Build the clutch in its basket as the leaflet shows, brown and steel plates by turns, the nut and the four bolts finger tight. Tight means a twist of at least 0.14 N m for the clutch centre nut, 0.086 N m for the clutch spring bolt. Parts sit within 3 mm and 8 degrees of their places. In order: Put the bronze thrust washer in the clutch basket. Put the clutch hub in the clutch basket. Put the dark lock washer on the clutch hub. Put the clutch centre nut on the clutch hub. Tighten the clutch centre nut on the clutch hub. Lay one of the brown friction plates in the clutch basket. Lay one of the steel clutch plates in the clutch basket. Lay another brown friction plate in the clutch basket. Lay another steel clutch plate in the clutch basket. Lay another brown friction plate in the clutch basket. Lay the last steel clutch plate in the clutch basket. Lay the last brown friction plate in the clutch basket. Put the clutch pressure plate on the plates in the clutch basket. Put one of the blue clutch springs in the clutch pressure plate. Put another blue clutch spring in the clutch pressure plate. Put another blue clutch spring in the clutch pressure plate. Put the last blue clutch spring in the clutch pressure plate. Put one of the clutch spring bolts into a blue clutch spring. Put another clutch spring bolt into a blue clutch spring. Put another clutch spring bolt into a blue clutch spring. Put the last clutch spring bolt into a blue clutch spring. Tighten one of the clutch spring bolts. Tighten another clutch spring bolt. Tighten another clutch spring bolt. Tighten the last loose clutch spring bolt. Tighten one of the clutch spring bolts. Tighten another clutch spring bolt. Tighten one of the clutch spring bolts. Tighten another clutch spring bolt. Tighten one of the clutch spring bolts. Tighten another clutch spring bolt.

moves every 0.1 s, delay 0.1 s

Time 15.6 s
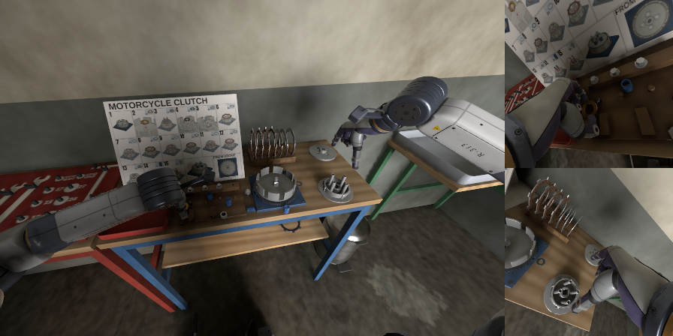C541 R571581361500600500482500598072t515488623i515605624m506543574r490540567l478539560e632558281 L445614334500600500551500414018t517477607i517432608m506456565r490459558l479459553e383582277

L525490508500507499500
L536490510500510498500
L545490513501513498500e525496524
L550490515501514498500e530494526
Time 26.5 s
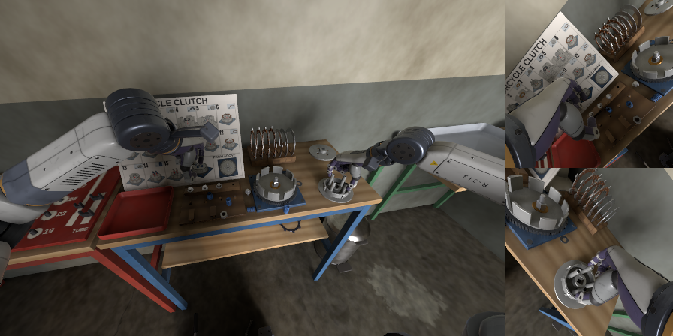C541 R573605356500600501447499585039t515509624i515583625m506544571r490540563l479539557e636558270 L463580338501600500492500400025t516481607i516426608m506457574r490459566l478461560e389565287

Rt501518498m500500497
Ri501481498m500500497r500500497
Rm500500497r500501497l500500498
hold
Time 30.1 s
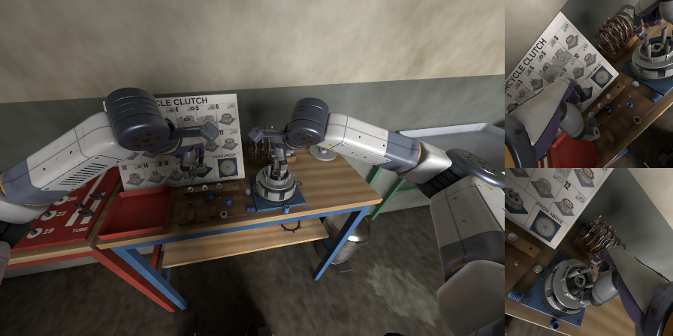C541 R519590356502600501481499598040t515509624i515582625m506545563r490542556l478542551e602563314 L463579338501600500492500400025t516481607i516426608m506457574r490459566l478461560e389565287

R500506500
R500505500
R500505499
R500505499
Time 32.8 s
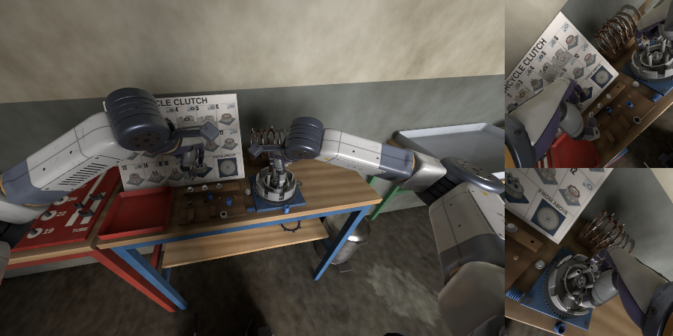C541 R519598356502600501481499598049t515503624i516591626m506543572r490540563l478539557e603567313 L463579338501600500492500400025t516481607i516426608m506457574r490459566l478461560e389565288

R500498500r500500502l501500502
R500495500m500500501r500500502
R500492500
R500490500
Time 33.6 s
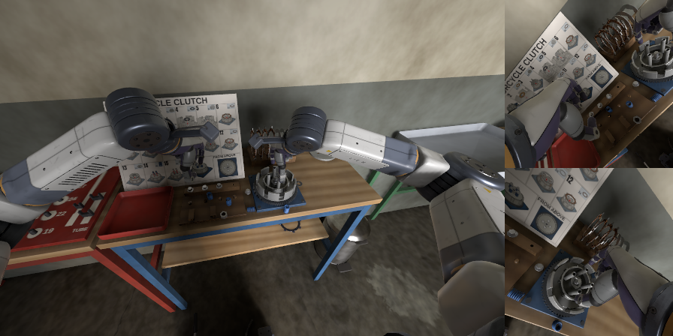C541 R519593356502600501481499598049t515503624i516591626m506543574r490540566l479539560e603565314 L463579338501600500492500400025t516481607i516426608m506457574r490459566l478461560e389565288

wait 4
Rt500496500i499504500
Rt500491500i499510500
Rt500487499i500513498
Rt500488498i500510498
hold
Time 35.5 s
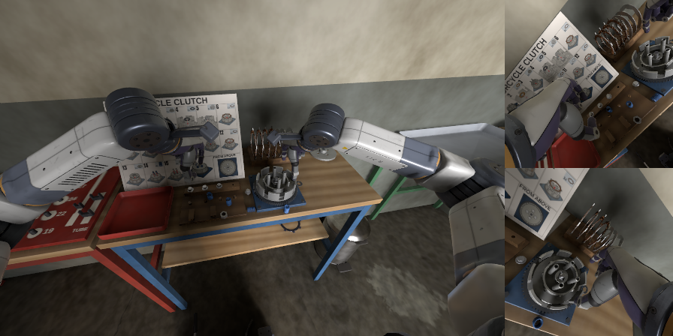C541 R532594360501600500481500598051t515502623i515594625m506543574r490540566l479539560e612564307 L463579338501600500492500400025t516481607i516426608m506457574r490459566l478461560e389565288

R522544508t501510486i501486483
R511539504t501512489i501489487
R504525501t500505495i501490493
R501511500i500497498
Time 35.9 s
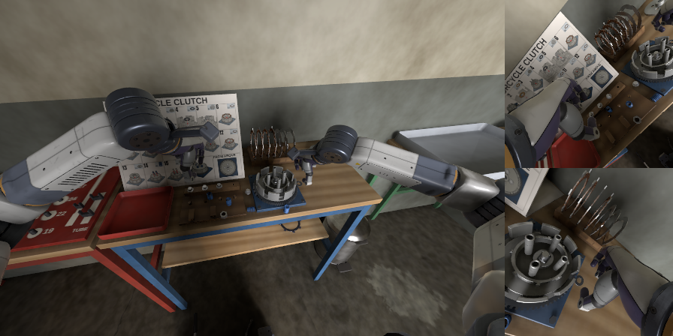C541 R543609364501600500481500598029t516516608i516577609m506543574r490540566l479539560e619569298 L463579338501600500492500400025t516481607i516426608m506457574r490459566l478461560e389565287

hold
Rt500504499i500498499m500500499r500500499l500500499
Rt501504500i500497500m501500500r500499500l500501500
Rt500502500m500500499r500500499
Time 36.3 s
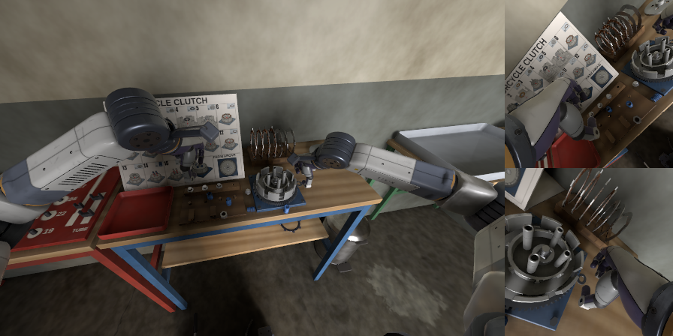C541 R543612364501600500481500598023t516520606i517573607m506543574r490540566l479539559e620570298 L463579338501600500492500400025t516481607i516426608m506457574r490459566l478461560e389565288

Rt501504499i501495499m500500497r500500498l500501498
Rt500498500i500499500m499500500r500501500l500499500
Rt501503499i501496499m500500499r500500499l500500499
Rt500499501i499502501m500500502r500500502l500500501
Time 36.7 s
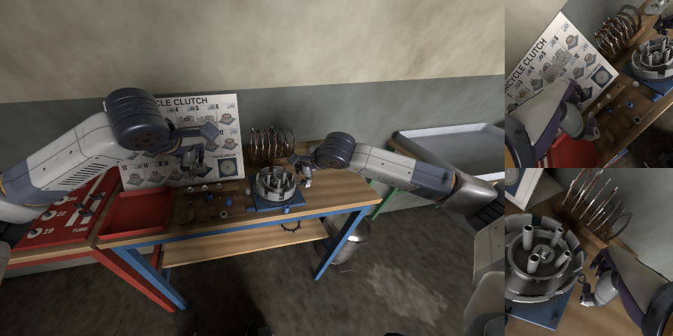C541 R543612364501600500481500598018t516523606i517569607m506543573r490540565l478539559e620570298 L463579338501600500492500400025t516481607i516426608m506457574r490459566l478461560e389565288

Rr500500501
Rl501500501
hold
Ri500501500
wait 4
R499503500
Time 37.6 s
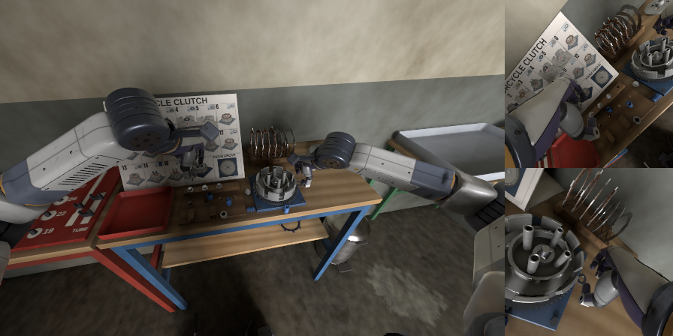C541 R543612364501600500481500598020t516523607i517571608m506543574r490540566l479539559e620569298 L463579338501600500492500400025t516481607i516426608m506457574r490459566l478461560e389565288

R499506500500501501500
R499509499
R500511499
R500510500
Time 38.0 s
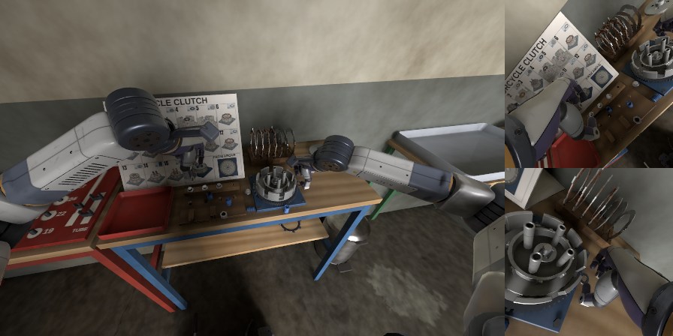C541 R543615363500600500482500598020t516523607i517571608m506543574r490540566l479539559e620571297 L463579338501600500492500400025t516481607i516426608m506457574r490459566l478461560e389565288

R500508500
R499506500
R500505500
hold
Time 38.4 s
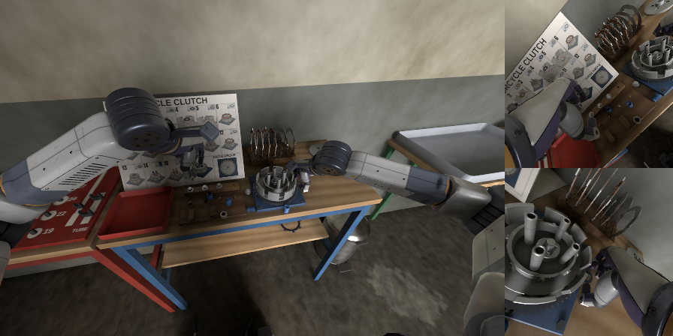C541 R542618363500600500482500598020t516523607i517571608m506543574r490540566l479539559e620572297 L463579338501600500492500400025t516481607i516426608m506457574r490459566l478461560e389565288

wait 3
R500500500
R500501500
hold
R500502500
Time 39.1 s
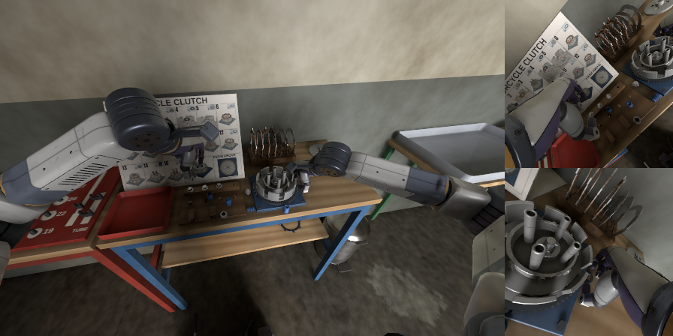C541 R543618363500600500482500598020t516523607i517571608m506543574r490540566l479539559e620572297 L463579338501600500492500400025t516481607i516426608m506457574r490459566l478461560e389565288

hold
hold
R500501500
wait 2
Rt501505500i501495501
hold
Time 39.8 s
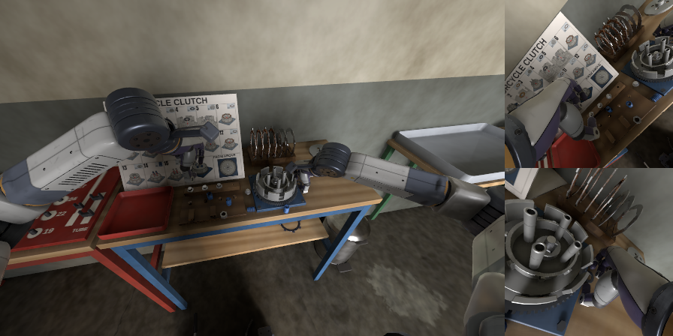C541 R543619363500600500482500598020t516523607i517571607m506543574r490540566l479539559e620572297 L463579338501600500492500400025t516481607i516426608m506457574r490459566l478461560e389565288

hold
R500502500i500495500
Rt500501500i500495500
R500501500t500502500i500495500
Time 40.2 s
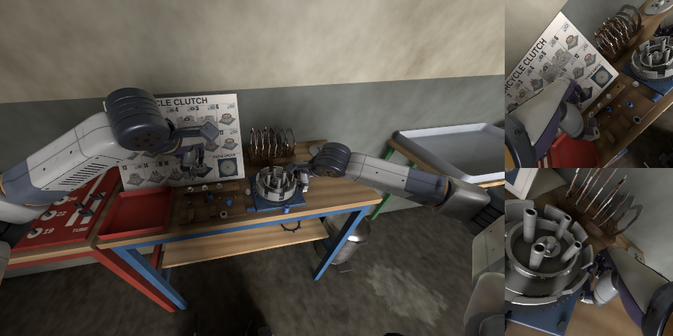C541 R543619364500600500482500598011t517528607i518564608m506543574r490540566l479539559e620572297 L463579338501600500492500400025t516481607i516426608m506457574r490459566l478461560e389565288

Rt500503500i500495500
Rt500500499i500499499
Rt500502498i500497498m500500498r500500498l500500498
Rt500503498m500500497r500500497
R500501500i501496499m500500497l500500497
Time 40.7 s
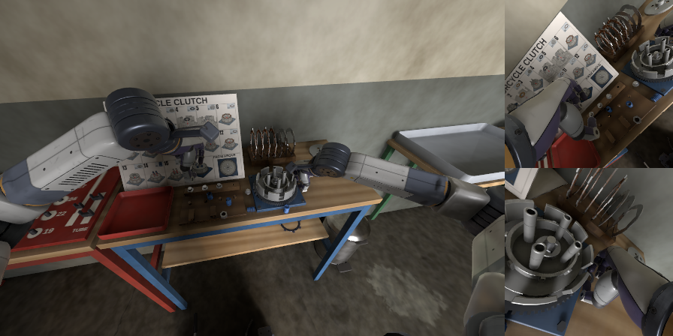C541 R542619364500600500482500598010t517528606i518563607m506543572r490540565l479540558e620572297 L463579338501600500492500400025t516481607i516426608m506457574r490459566l478461560e389565288

Rt500503499m500500497r500500497
Rm500500497r500500497l501500498
Rm500500497l501501498
Rm500500497r500500497l500501498
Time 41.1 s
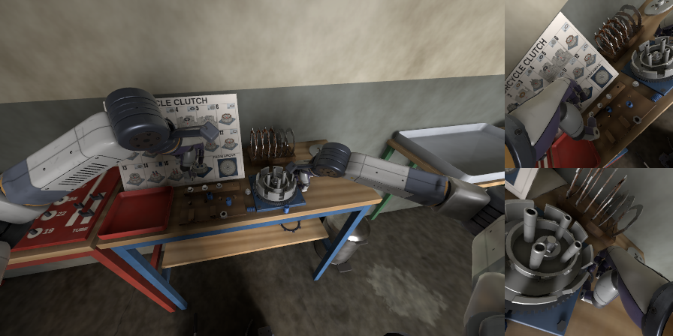C541 R543619364500600500482500598010t518529607i518563608m506544569r490540562l479540556e620572297 L463579338501600500492500400025t516481607i516426608m506457574r490459566l478461560e389565288

hold
R500500500m500500497r500501498l500500498
R500498500
R500496500
R500492500i500495498m500501499r500501499l500501499
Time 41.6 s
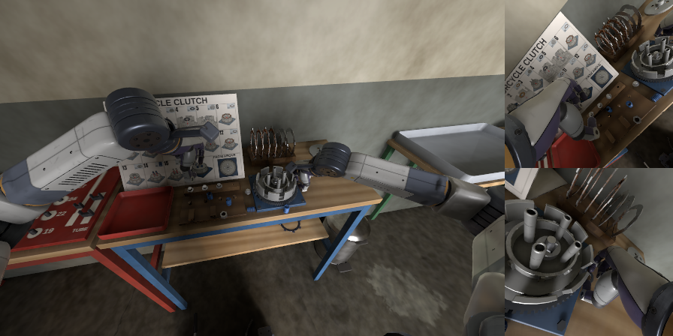C541 R543619363500600500482500598010t518529607i518563608m506544565r490541559l479540553e620572297 L463579338501600500492500400025t516481607i516426608m506457574r490459566l478461560e389565288

R499489500
R498487500
R496480499499501500500
R494469498499503499500
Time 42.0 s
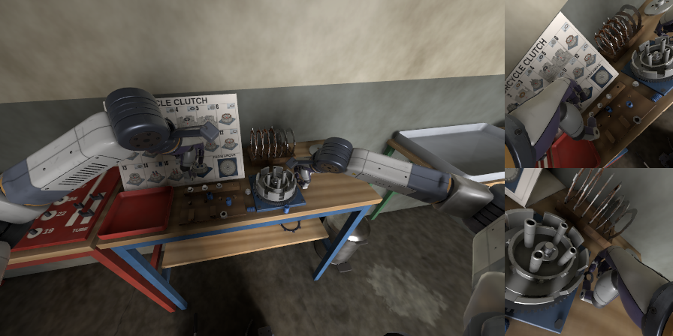C541 R542614363500600500482500598010t518529607i518563608m506544564r490542558l478541552e619570298 L463579338501600500492500400025t516481607i516426608m506457574r490459566l478461560e389565288

R490461497499506498500
R485458495499508497500
R481466494498513495500
R477481493498521493500
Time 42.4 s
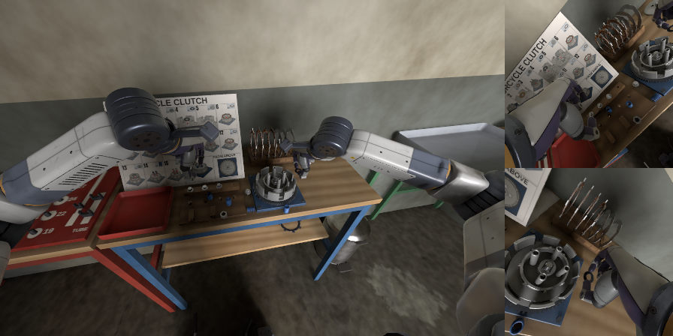C541 R538600362502600499490502599010t518529607i518563608m506544564r490542558l478541552e615567304 L463579338501600500492500400025t516481607i516426608m506457574r490459566l478461560e389565288

R474493492498526491500e452487538
R472499492498528490500e448477536
R472505492499526490500e448473530 Le500500500
R472514491500521491500e452479524
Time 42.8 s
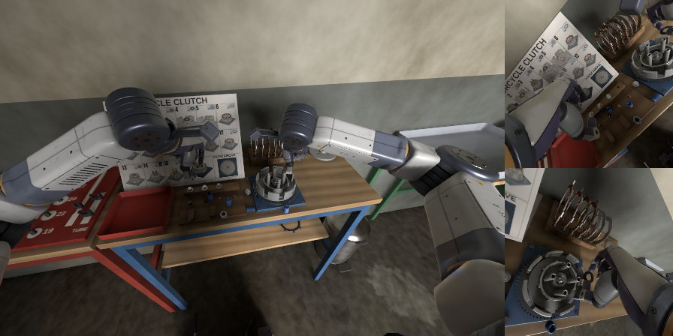C541 R528595358512599494524504597010t518529607i518563608m506544564r490542558l478541552e597561318 L463580338500600500492500400025t516481607i516426608m506457574r490459566l478461560e389565287

R478518492500514494500e464487515 Le500501500
R489516496500507498500e484492506
R498511499
hold
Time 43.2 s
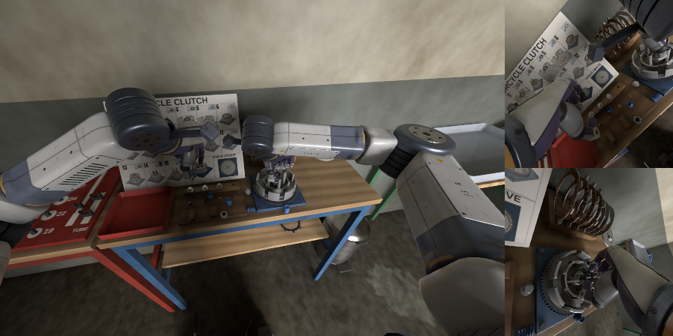C541 R520600355518598490545500589010t518529607i518563608m506544564r490542558l478541552e582554325 L463579338501600500492500400025t516481607i516426608m506457574r490459566l478461560e389565288

hold
hold
hold
hold
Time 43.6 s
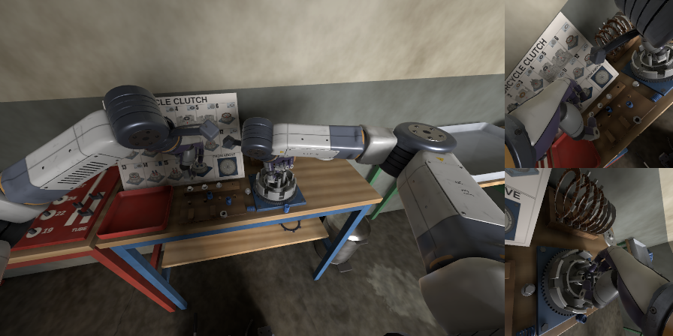C541 R520601355518598490545501589010t518529607i518563608m506544564r490542558l478541552e582554325 L463579338501600500492500400025t516481607i516426608m506457574r490459566l478461560e389565288

hold
R500501501500500499500
R501503501e500494500
R501503501e499491500
R500503500e499492500
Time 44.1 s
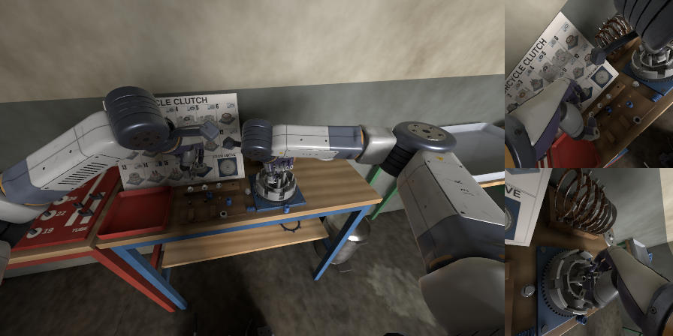C541 R520602355519598490545500589010t518529607i518563608m506544564r490542558l478541552e582554325 L463579338501600500492500400025t516481607i516426608m506457574r490459566l478461560e389566288

R500503500e498494500
R500502500e501491499
R500501500e501490499
R500502500e498493500
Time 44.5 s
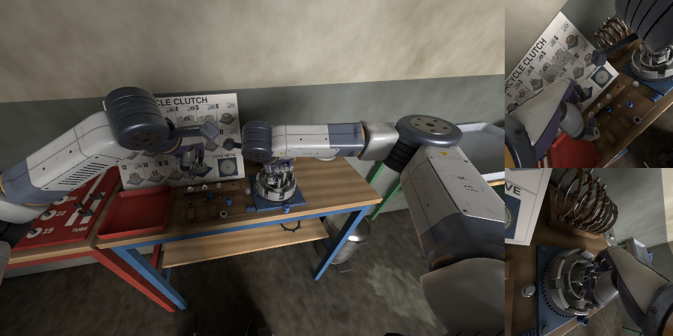C541 R520603356519598490545500589010t518529607i518563608m506544564r490542558l478541552e582549325 L463579338501600500492500400025t516481607i516426608m506457574r490459566l478461560e389565288

R500503500e499494500
R500504500e499496500
R500503500e499497500
Re499498500
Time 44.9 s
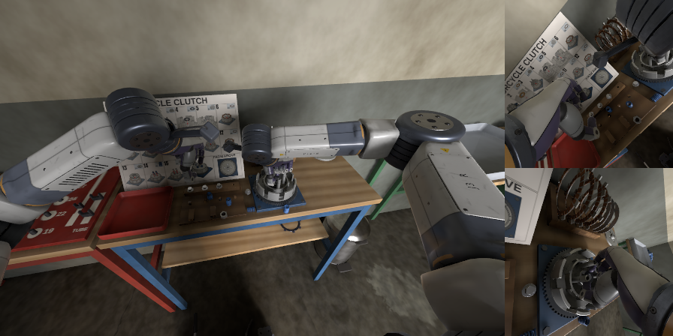C541 R520605356519598490545500589010t518529607i518563608m506544564r490542558l478541552e581548325 L463579338501600500492500400025t516481607i516426608m506457574r490459566l478461560e389565288

hold
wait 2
Rt499501499i500497499
Rt500499500i500499500
Rt500498500i500502500
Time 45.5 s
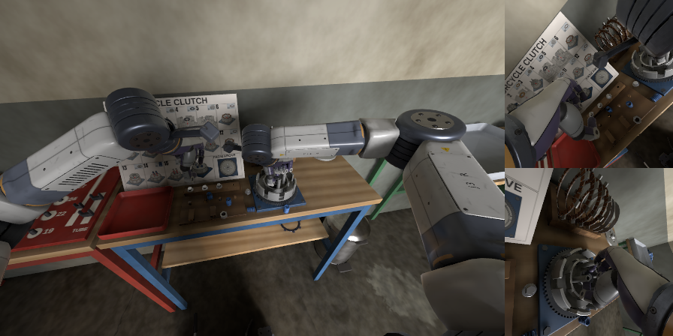C541 R520605356519598490545500589010t518529607i518563608m506544564r490542558l478541552e581547325 L463579338501600500492500400025t516481607i516426608m506457574r490459566l478461560e389565288

Rt500495501i500505500
Rt500497500m500500501r500500501l500500501
Rm500499505r500500502l501498503
Rm500499507l500499503
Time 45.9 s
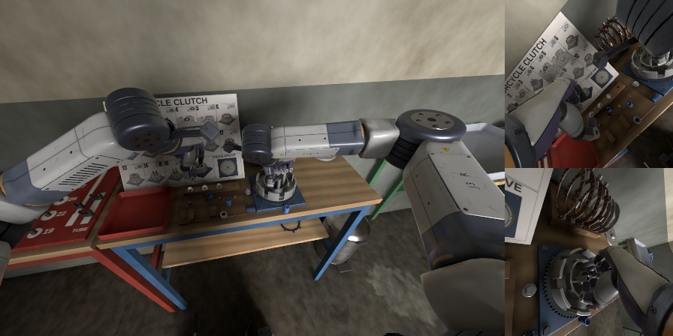C541 R520605356519598490545500589016t518525607i518568608m506544565r490542558l478541553e581547325 L463579338501600500492500400025t516481607i516426608m506457574r490459566l478461560e389565288

Rm500499507r500497504
Rm500500505r500497504l500500502
hold
R500499500r500500502l500500502
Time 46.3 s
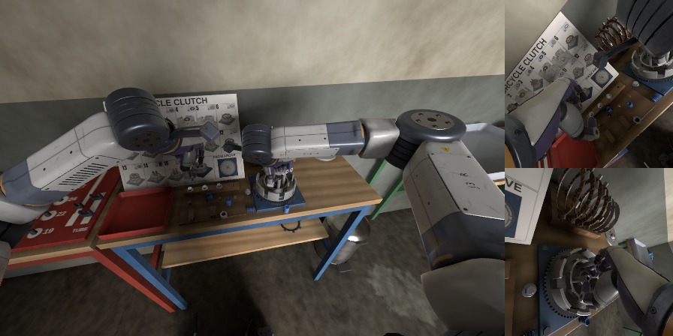C541 R520605356519598490545500589016t518525607i518568608m506543572r491539562l478540556e581547325 L463579338501600500492500400025t516481607i516426608m506457574r490459566l478461560e389565288

R500497500m500500501l500500502e501493499
R500494500r500501501e498489499
R500490500r500501502l501499502e500485498
R500486500t499501499e500482497
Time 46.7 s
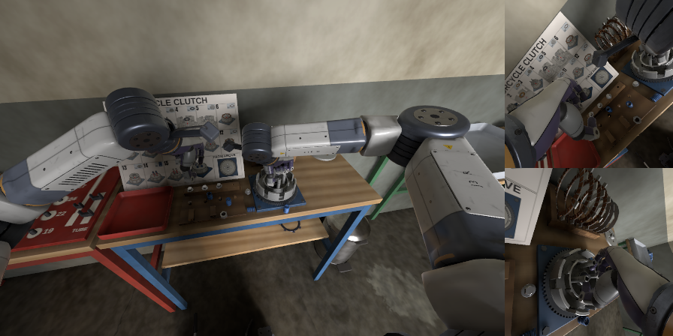C541 R520603355519598490545500589016t518525607i518568608m506543574r491539564l478540558e581543324 L463579338501600500492500400025t516481607i516426608m506457574r490459566l478461560e389565288

R500482500e499478496
R500480500e498475495
R500479500e498473494
R500482500e498477494
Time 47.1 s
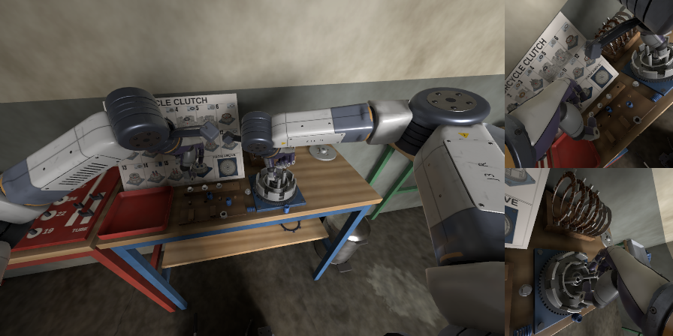C541 R520597356519598490545500589015t517526606i518568608m506543574r491540566l479539559e581536323 L463579338501600500492500400025t516481607i516426608m506457574r490459566l478461560e389565288

R500486500e498483495
R500491500e499488496
hold
hold
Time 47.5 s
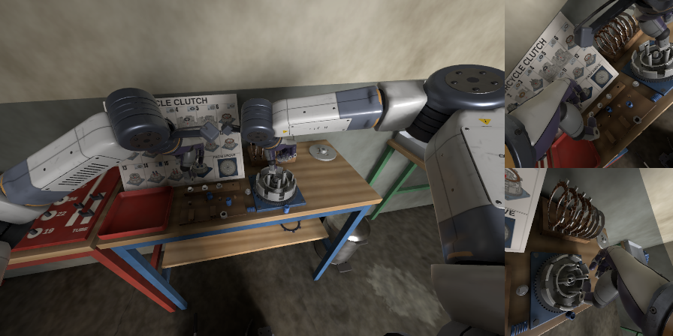C541 R520590356519598490545500589015t517526606i518568608m506543574r491540566l479539559e580528321 L463579338501600500492500400025t516481607i516426608m506457574r490459566l478461560e389565288

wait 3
Lt501500501i500499502
Lt501504508i499493510
Lt501514516i498481516
Lt500525515i499475513
Lt499525509i501480506
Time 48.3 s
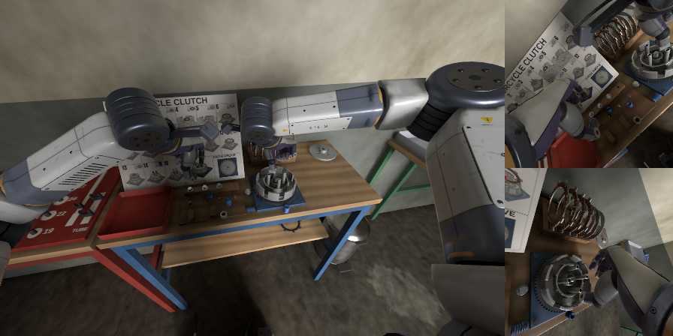C541 R520590356519598490545500589015t517526606i518568608m506543574r491540566l479539559e580528321 L463579338501600500492500400033t517485615i515417619m506457574r490459566l478461560e389565288

Lt500519501i501491501
Lt498509499i500494499
Li500497499
hold
